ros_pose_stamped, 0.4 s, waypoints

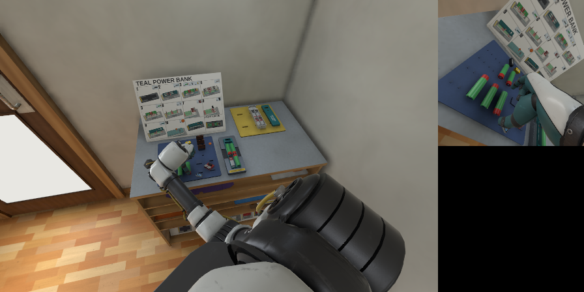R 482 -305 871, -11 -18 -98, 83 -55 1, 50, tips 15 2 125, 15 92 126, 6 44 74, -10 40 66, -21 39 59. Base. Head -46 48. Camera 49 -59 1523, 46 -48 -75, -71 -70 0
pose: {position: {x: 0.4816, y: -0.3046, z: 0.8714}, orientation: {x: 0.876, y: 0.471, z: -0.091, w: 0.054}}
gripper: {position: 0.0505}
thumb: {thumb_x: 0.0152, thumb_y: 0.0021, thumb_z: 0.1246}
index: {index_x: 0.0152, index_y: 0.0916, index_z: 0.1256}
middle: {middle_x: 0.0061, middle_y: 0.0436, middle_z: 0.0742}
ring: {ring_x: -0.0097, ring_y: 0.0400, ring_z: 0.0655}
little: {little_x: -0.0211, little_y: 0.0388, little_z: 0.0594}
base: {forward: 0.0000, left: 0.0000, turn_left: 0.000}
head: {pan: -0.795, tilt: 0.837}

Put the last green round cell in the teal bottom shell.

pose: {position: {x: 0.4809, y: -0.3034, z: 0.8466}, orientation: {x: 0.878, y: 0.467, z: -0.093, w: 0.049}}
gripper: {position: 0.0506}
thumb: {thumb_x: 0.0154, thumb_y: 0.0015, thumb_z: 0.1245}
index: {index_x: 0.0152, index_y: 0.0914, index_z: 0.1256}
middle: {middle_x: 0.0061, middle_y: 0.0437, middle_z: 0.0734}
ring: {ring_x: -0.0097, ring_y: 0.0400, ring_z: 0.0657}
little: {little_x: -0.0216, little_y: 0.0388, little_z: 0.0594}
base: {forward: 0.0001, left: -0.0002, turn_left: -0.001}
